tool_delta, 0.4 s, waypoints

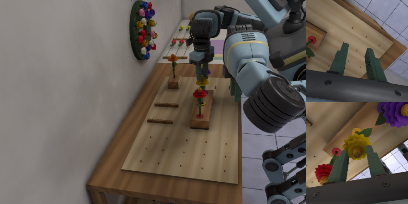R 157 545 1057, 0 100 1, 71 0 70, 32. L 235 503 808, 0 100 1, 9 1 -100, 32. Base. Camera 1545, -5 53 85, 99 10 0

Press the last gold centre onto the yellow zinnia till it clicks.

R506512470500501500500 L500500500500500499500 B499500500
